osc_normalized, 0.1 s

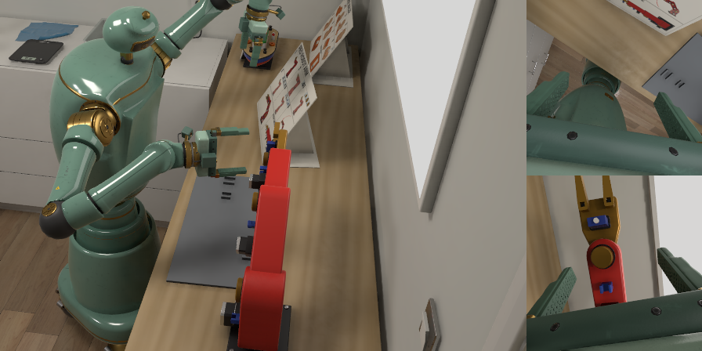R 538 -280 282, 89 45 -3, 0 8 100, 105. L 440 176 342, -14 -2 -99, 48 -88 -5, 110. Base. Camera 808 -1513 1128, -14 80 -59, 97 21 6

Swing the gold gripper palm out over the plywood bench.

[-0.023, -0.043, 0.018, 0.000, 0.000, 0.000, -0.90, 0.000, 0.000, 0.000, 0.000, 0.000, 0.000, -1.00, 0.000, 0.000, 0.000]
